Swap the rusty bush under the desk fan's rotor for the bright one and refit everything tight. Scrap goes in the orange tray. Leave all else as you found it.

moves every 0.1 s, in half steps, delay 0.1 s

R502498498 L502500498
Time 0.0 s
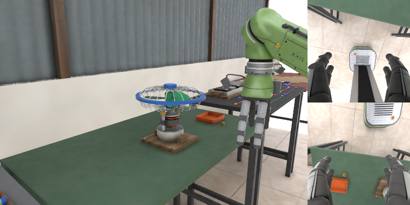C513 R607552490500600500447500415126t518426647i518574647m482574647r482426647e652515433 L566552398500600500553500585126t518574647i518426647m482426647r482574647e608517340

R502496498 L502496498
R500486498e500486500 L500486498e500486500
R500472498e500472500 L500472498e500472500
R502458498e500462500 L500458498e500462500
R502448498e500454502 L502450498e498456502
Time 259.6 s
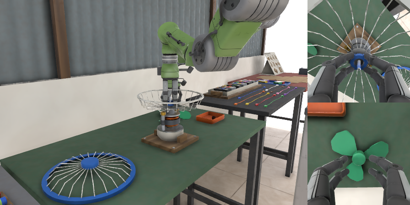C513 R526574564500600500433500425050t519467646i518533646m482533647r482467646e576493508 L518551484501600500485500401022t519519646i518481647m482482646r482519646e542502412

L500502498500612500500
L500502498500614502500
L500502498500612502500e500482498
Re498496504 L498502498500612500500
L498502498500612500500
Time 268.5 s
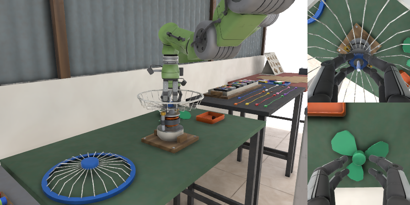C513 R526574564500600500433500425050t519467646i518533646m482533647r482467646e576493508 L518552484499600500517500599021t518518646i518481646m482482646r482519646e543494411

L498500498502606500500
L498498498500608500500
L498498498500608500500
L498500498502606500500
L498498498502600500500t500489496i500515494m500516494r500483494
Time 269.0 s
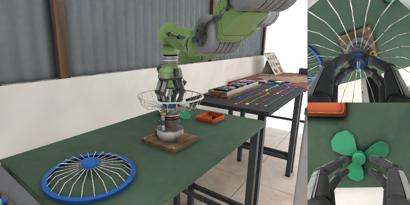C513 R526574564500600500433500425050t519467646i518533646m482533647r482467646e576493508 L518552484500600500592500539021t518518646i518481646m482482646r482519646e543491410

L498498498500564502500t500496499i500505499m500505499r500494499
Lt500501500i500499500m500499500r500501500
Lt500501500i500499500
Lt500501500i500498500m500498500r500501500
Lt500502500i500498500m500498500r500501500
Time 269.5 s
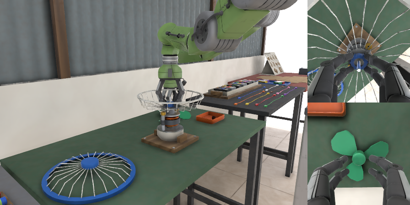C513 R526574564500600500433500425050t519467646i518533646m482533647r482467646e576493508 L518552484500600500600500492026t518520647i518479646m482480646r482522647e543489410

Lt500506499i500494500m500494500r500505499
Lt500510499i500492500m500491500r500509499
Lt500508500
Lr500504500
hold
hold
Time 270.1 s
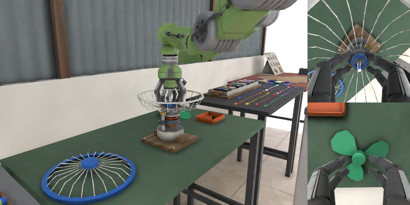C513 R526574564500600500433500425050t519467646i518533646m482533647r482467646e576493508 L518552484500600500600500492044t518530646i518471646m482471646r482530646e543489410

L502500498500456500500
L502500498500412498500t500499500
L500498498502394498500
L500498498500392500500
L500498498500392500500
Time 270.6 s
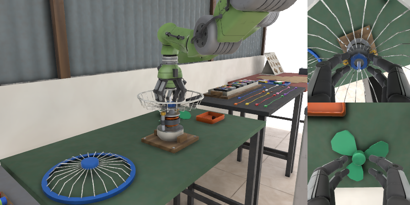C513 R526574564500600500433500425050t519467646i518533646m482533647r482467646e576493508 L518552484500600501586499552044t518530646i518470646m482470646r482530646e543492410

L502498498500394500500
L502500498500392500500
L500500498500392500500
L500500498500394500500
L500498498500394500500
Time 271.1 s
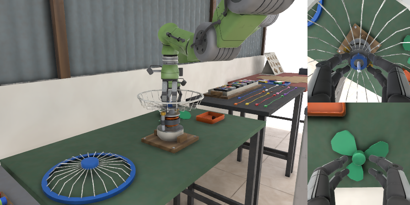C513 R526574564500600500433500425050t519467646i518533646m482533647r482467646e576493508 L518552484499600500492500600044t518530646i518470646m482470646r482530646e542497410

L502498498500392500500
L502498498500392500500
L500500498500392498500
L500500498500394498500
L500498498500392500500
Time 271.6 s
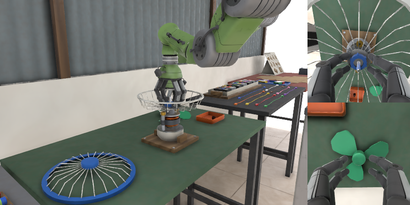C513 R526574564500600500433500425050t519467646i518533646m482533647r482467646e576493508 L518552484500600500412500547044t518530646i518470646m482470646r482530646e542500411

L500498498500392500500
L500500498500392500500
L502500498500392500500
L502498498500394500500
L500498498500394498500
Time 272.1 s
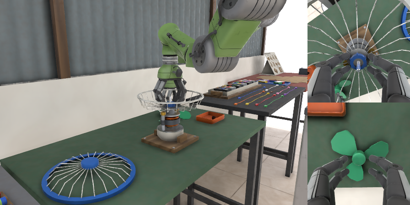C513 R526574564500600500433500425050t519467646i518533646m482533647r482467646e576493508 L518552484500600500409500459044t518530646i518470646m482470646r482530646e542503412

L500500498500392498500
L500500498500392500500
L500498498500392500500
L500498498500394500500t500498500i500502500m500502500r500498500
L502500496500394498500t500495500i500505500m500505500r500496500
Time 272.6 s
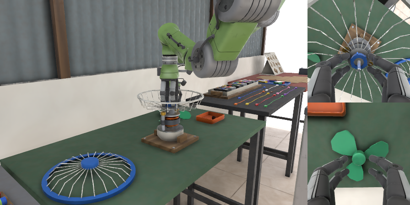C513 R526574564500600500433500425050t519467646i518533646m482533647r482467646e576493508 L518552484500600500486500401043t518530646i518470646m482470646r482530646e542507413

L500498498500400500500r500496500
L500498498500436500500t500495500i500504500m500505500r500496500
Lt500495500i500504500m500504500r500496500
Lt500495500i500504500m500504500r500496500
L500498498500500500500t500495500i500504500m500504500r500496500
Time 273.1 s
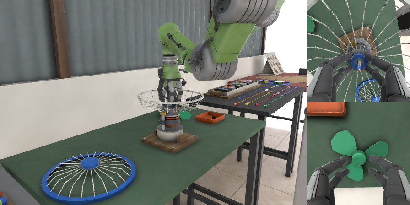C513 R526574564500600500433500425050t519467646i518533646m482533647r482467646e576493508 L518552484501600500542500409030t518522646i518477646m482477646r482524646e542508413

Lt500501500i500504500m500504500r500496500e500474494
Lt500501500i500504500m500504500r500496500e502474494
Li500499500m500504500r500501500
Lt500497499i500503499m500503499r500497499
L500500496500508500500t500491497i500511496m500510496r500488496
L500500496500544500500t500486495i500519493m500517493r500480493
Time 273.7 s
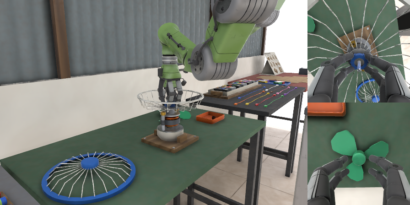C513 R526574564500600500433500425050t519467646i518533646m482533647r482467646e576493508 L518552484501600500541500409024t518520646i518480646m482482646r482521646e542508413

L500500498502584500500t500485495i500521492m500520492r500478492
L500498498502602500500t500486495m500520492
L500498498500606500500
L500500498500608502500
L500498496500608502500
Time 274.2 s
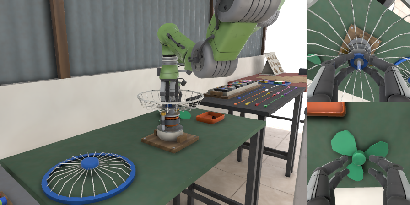C513 R526574564500600500433500425050t519467646i518533646m482533647r482467646e576493508 L518552484501600500463500407022t518519646i518482646m482482646r482519646e542507413

L500498496500606500500
L500500498500606500500
L500498496500606500500
L500498496500608500500
L500498498502606500500
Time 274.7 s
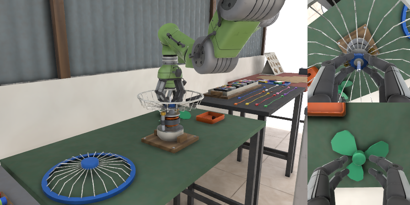C513 R526574564500600500433500425050t519467646i518533646m482533647r482467646e576493508 L518552484500600499402500481022t518518646i518481646m482482646r482519646e542504412

L500498498502606500500
L498498496500606502500
L498498496500608502500
L498498498502608500500
L498500498502606500500
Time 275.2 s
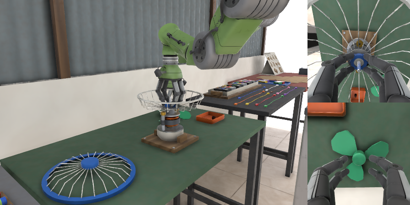C513 R526574564500600500433500425050t519467646i518533646m482533647r482467646e576493508 L518552484500600499431500572021t518518646i518481646m482482646r482519646e542501412

L498498498500606502500
L498498498500608502500
L498500498502608500500
L498498498502606500500
L498498498500606500500
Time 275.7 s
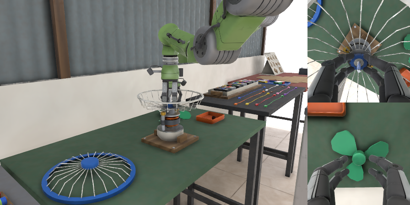C513 R526574564500600500433500425050t519467646i518533646m482533647r482467646e576493508 L518552484500600500523500597021t518519646i518481646m482482646r482519646e542498411

L498500498500608500500
L500498498502606500500
L500498498502606500500
L500498500500606500500
L500498498500600502500t500491497i500516494m500516494r500485495
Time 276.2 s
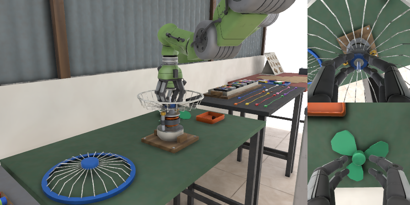C513 R526574564500600500433500425050t519467646i518533646m482533647r482467646e576493508 L518553484500600500597500524021t518519646i518481646m482482646r482519646e542494410

L500498498502564500500t500497499i500506498m500505498r500495498
Lt500501500i500499500m500499500r500501500
Lt500501500i500499500
Lt500501500i500498500m500498500r500501500
Lt500502500i500498500m500498500r500501500
L500500498t500505500i500494500m500493500r500505500
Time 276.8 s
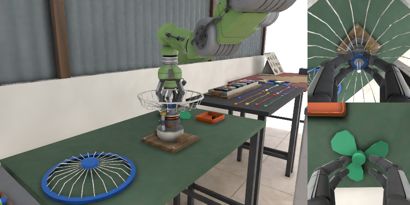C513 R526574564500600500433500425050t519467646i518533646m482533647r482467646e576493508 L518552484501600501600500496026t518521646i518479646m482480646r482522646e543493410

Lt500509500i500492500m500491500r500508500
Lt500507500i500493500
Lr500504500
Lm500498500
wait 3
L502498498500458500500
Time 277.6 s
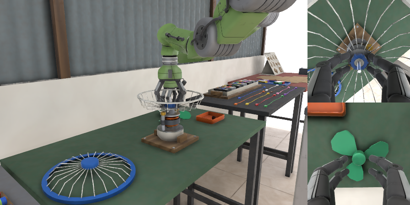C513 R526574564500600500433500425050t519467646i518533646m482533647r482467646e576493508 L518553484501600501600500496044t518530647i518471646m482471646r482530646e542493410

L502498498500416500500
L500498498500400500500
L500500498500400500500
L500500498500398500500
L500498498500398500500
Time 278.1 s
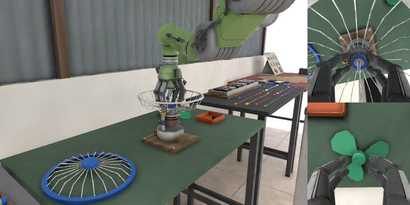C513 R526574564500600500433500425050t519467646i518533646m482533647r482467646e576493508 L518553484500600501580500560044t518530647i518471646m482470646r482530646e543496410

L502498498500400500500
L502500498500398500500
L500498498500398500500
L500498498500398498500
L500500498500398500500
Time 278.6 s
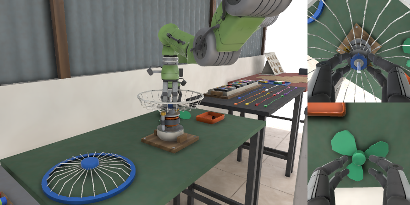C513 R526574564500600500433500425050t519467646i518533646m482533647r482467646e576493508 L518552484499600500488500599044t518530647i518471646m482470646r482530646e542500411

L502500498500398500500
L502498498500400500500
L500498498500400500500
L500500498500398498500
L500500498500398498500
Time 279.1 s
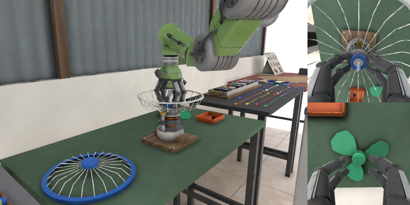C513 R526574564500600500433500425050t519467646i518533646m482533647r482467646e576493508 L518553484499600500417500556044t518530647i518471646m482470646r482530646e542502411

L500498498500398500500
L500498498500398500500
L500500498500400500500
L500498498500398500500t500497500i500502500m500502500r500497500
L502498498500398500500t500495500i500504500m500505500r500495500
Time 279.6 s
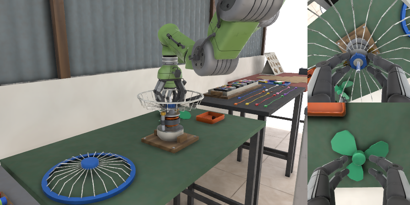C513 R526574564500600500433500425050t519467646i518533646m482533647r482467646e576493508 L518553484500600500406500465044t518530647i518471646m482470646r482530646e542506412

L502498498500406498500t500495500i500504500
L500500498500442498500t500495500i500504500m500504500r500495500
L500500498500478500500t500495500i500504500m500504500r500495500
Lt500495500i500504500m500504500r500495500
Lt500495500i500504500m500504500r500495500
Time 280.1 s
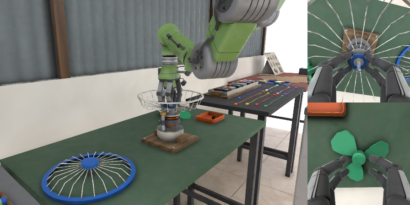C513 R526574564500600500433500425050t519467646i518533646m482533647r482467646e576493508 L518553484501600500447500415031t518523646i518476646m482476646r482523646e542507413

Lt500495500i500504500m500504500r500495500
Lt500501500i500504500m500504500r500499500
Lt500499500i500501500m500501500r500498500
Lt500486494i500519493m500518493r500481492
R502502498 L500498498500508500500t500473487i500534482m500534482r500464481
R500518498500502500500 L500498498500542500500t500467481i500544473m500543473r500455471
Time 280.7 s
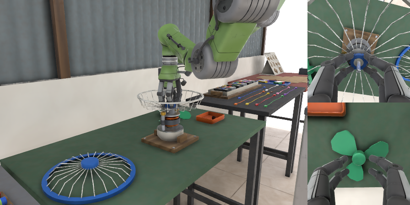C513 R526574564500600500433500425050t519467646i518533646m482533647r482467646e576493508 L518553484501600500446500416022t518518646i518480646m482481646r482519646e542507413

R500532498 L502498498500580500500t500469482i500543473
R500536498500502500500 L502496498500598500500t500475487i500537480m500536480r500464479
R502530498t500502500i500497500m500497500r500502500 L502496498502600500500t500476488i500536481m500535481r500465480
R502520498t500505500i500495500m500495500r500505500 L502496496502600500500t500473485i500540477m500539477r500461476
R502512496m500495500 L502496496500602500500t500470483i500543473m500542473r500457472
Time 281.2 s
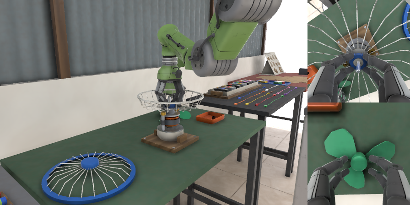C513 R526583565501600500432500426048t519468646i518532646m482532647r482468646e574491511 L518553484500600500403500477020t519516645i518481646m482481646r482518646e542506412

R502506496t500505500i500495500m500495500r500504500 L502498496500602502500
Rt500505500i500495500m500495500r500504500 L500496496500602502500
Rt500505500i500495500m500495500r500504500 L500496496500600500500m500542474
Rt500505500i500495500m500495500r500504500 L500496496500600500500
Rt500504500i500495500m500495500r500504500 L498496494502600500500
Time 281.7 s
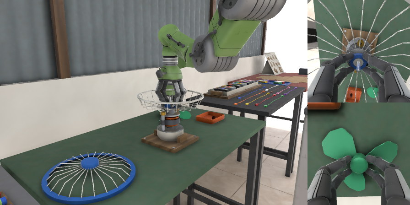C513 R526584565500600500432500426032t519476646i518524646m482524647r482474646e573491512 L518553484500600499424501565020t519516645i518481646m482482645r482518646e542503412

Rt500504500i500495500m500495500r500504500 L498496494502602502500
Rt499500500i500495500m500495500r500504500 L498496496500602502500
Ri500499500m500499500r500504500 L498496496500600502500
Rt500507498i500491497m500491497r500508498 L496496496502602500500
Rt500521492i500474489m500474488r500526489 L496496496502598500500
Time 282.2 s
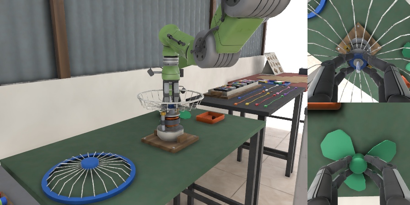C513 R526584565500600500432500426028t518477647i518521647m482520647r482478647e573491512 L518553484500600500509500600020t519516645i518481646m482482645r482518646e542500411

Rt500526489i500466483m500466482r500533484 L496496498500578502500
L496496498500558502500
Ri500468483m500467483r500531484 L496496498502548500500
Rt499524489i500467482m500467482r500532484 L496496498502546500500
Ri500466482m500466482r500533483 L496496498500546502500
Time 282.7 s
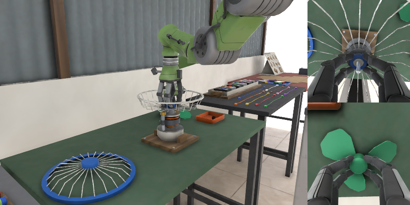C513 R526584565501600500432500426021t519481646i518518646m482517646r482481646e573491512 L518553484500600500566499575020t519516645i518481646m482482645r482518646e543498410

Rt499525488i500465481m500465481r500533482 L496496500500542502500
Rm500464480r500534481 L496496500502526500500
Rt499526487i500464480m500464479r500535481 L496496500502510500500
Ri500463479m500463479 Lt498471484m501539475
Rt499527486i500462478m500462478r500536480
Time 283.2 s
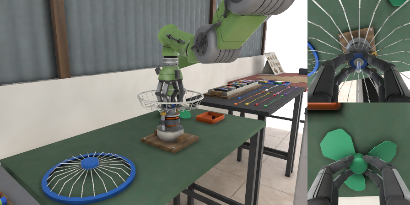C513 R526584564500600500432500426021t519481646i518518646m482517646r482481645e573491512 L518553483500600500582500557019t521516645i518480646m482484645r482518646e543497410

Ri500461477m500461477r500537479 L496494502502504502500
Rt499528485i500461476m500460476r500538478 L496494502502516502500
Ri500460475m500460475r500538477 L496496504500530500500t497471484i501543473m501538476r501457472
Rt499529485i500459475m500459475r500539477 L496494504500536500500
Rt499529484i500459474m500458473r500540476 L498494502502536500500t496473485i501545473m501536477r501456472
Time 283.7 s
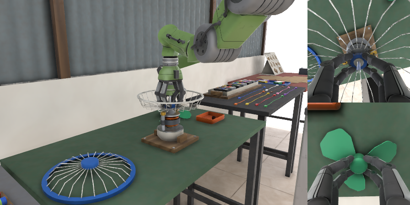C513 R526584565500600500432500426020t519482645i518518646m482517646r482482645e573491512 L518553483500600500590500544020t521514645i518478646m482486644r482519646e543497410

Rt499530484i500458473r500540475 L498494502502524502500i501545473m501535478r501456472
Li501546473m501534478r501456472
Li502546472m502534478r501456472
Li502546472m502534478r502456472
L500500498500500500500i502546472m502534478r502456471
Li502546472m502534478r502456471
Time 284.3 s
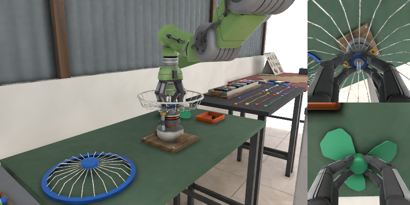C513 R526584565500600500432500426020t519482645i518518646m482517646r482482645e573491512 L518553483500600500594500533020t521514645i518478646m482487644r482519646e543496410

Li502546472m502534478r502456471
Li502546472m502534478r502456471
L500498498500500500500i502546472m502534478r502456471
Li502546472m502534478r502456471
Li502546472m503534478r502456471
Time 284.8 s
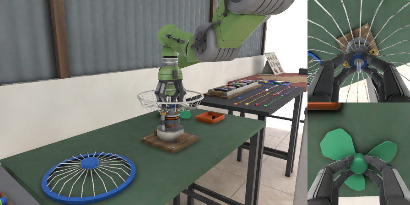C513 R526584565500600500432500426020t519482645i518518646m482517646r482482645e573491512 L518553483500600500594500535020t521514645i518478646m482487644r482519646e542496410

Li503546472m503534479r503456472
Lt496474486i502544474m503533480r502457473
Lt498487495i502524491m502517493r502477491
Lt500501500i500501500m500501500r500499500
Li500499500m500499500r500501500
Lt499501500i500499500m500499500
Lt499502500i500499500m500498500r500500499
Lt499503500i500498500m500497500r500501500
Lt498512500i500491500m500487500r500508500
Lt498514501i500491500m500484501r500510500
Lt498511501i500495500m500488501
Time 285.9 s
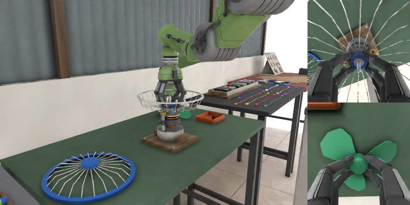C513 R526584565500600500432500426020t519482645i518518646m482517646r482482645e573491512 L518553483500600500594500534033t521521646i518473647m482481645r482524647e542496410

Lt499503501i500497500m500495501r500504500
Lr500499500
hold
Lt499497500i500504500m500504500r500496500
Lt499492498i500511498m500511498r500490498
Lt500490497i500515497m500514497r500487497
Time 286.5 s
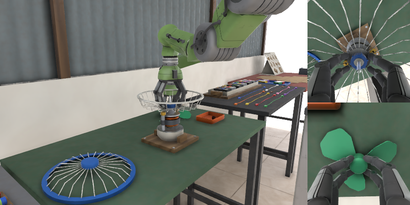C513 R526584565500600500432500426020t519482645i518518646m482517646r482482645e573491512 L518553483500600500594500534046t519530647i518468646m482470647r482530647e542496410

L500498500502494500500t500482494i500526491m500525491r500475491
L500496504502482500500t500474489i500537483m500535483r500464483
L498494504502480500500t500473487i500542476m500534480r500460477
Li500541477m500532481r500462478
L498494506
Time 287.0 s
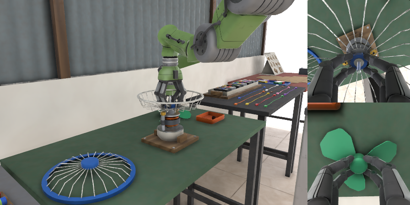C513 R526584564500600500432500426020t519482645i518518646m482517646r482482645e573491512 L518554483501600500590499543023t519518644i518479644m482486643r482519644e542497410

Li500539478r500463479
hold
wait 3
L498494506502510502500
L498494506502524502500
L498494506500534502500
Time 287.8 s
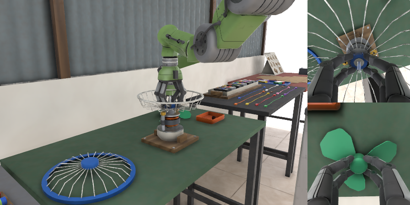C513 R526584564501600500432500426020t519482645i518518646m482517646r482482645e573491512 L518554483501600500591499541023t519518644i518479645m482486643r482519644e542496410

L500494506502538502500t498476488i500541476m500530483r500461478
L499494508502530502500
Li501542476m501527484r501468481
R502498500 Lt496476487i500541477m500527482r500469481
hold
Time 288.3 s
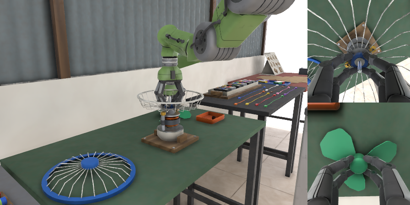C513 R525584564501600500432501426020t519482645i518518646m482517646r482482645e573491512 L517554483500600500598500520023t522517644i518478645m482491642r482513643e542496410

Rt499529484i501458473m501457472r501540475
L501492508502514500500
L501492508502530500500
L501492508504540500500
L503492510504542500500
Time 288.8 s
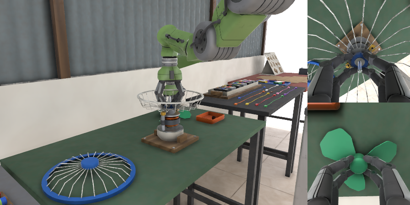C513 R525584564501600500432501426020t519482645i518518646m482517646r482482645e573491512 L517554483501600499600500505023t523516643i518478645m482493642r482512643e542495410

L503492510502534502500t495479490i500536482m500521487r500475486
Lt495493497i500519493m500503497r500492496
L503492510504512500500t495509502i500499500m500483504r500512503
Rt498529485i501458473m501457472r501540475 Lt495515503i500492502m500476505r500519504
Ri501458473m501457472r501540475 Lt495516503i500491502m500474505r500520504
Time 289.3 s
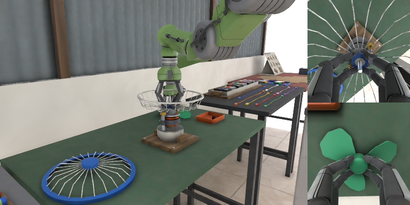C513 R526584564501600500432501426020t519482645i518518646m482517646r482482645e573491512 L517553483500600500600500493027t523519644i518476646m482488643r482520645e542494411

Ri501458473m501457472r501540475 Lt496517502i500492501m500474504r500516502
Ri501458473m501458473r501540475 Lt497506501i500497500m500475503r500505500
Ri501458473m501458473r501540475 Lt499499500i500500499m500492501r500499500
Ri501458473m501458473r501540475 Li500501500m500504500r500497500
Ri501458473m501458473r501540475 Lt500497500m500507500
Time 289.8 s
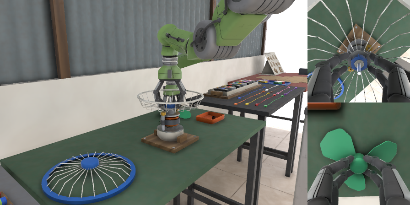C513 R526584565500600500432500426020t519482645i518518646m482518646r482482645e573491512 L517553485500600501600500490046t518532647i518470646m482464647r482531647e542494411

Ri501458473m501458473r501540475 Lm500507499
Ri501458473m501458473r501540475 Lt500499500r500499500
Ri501458473m501457472r501540475 Lm500502500
R500486498t499535479i501451463m501450462r501548465 L502484498
R500466496t499537477i501449460m501449459r501549462 L502462498
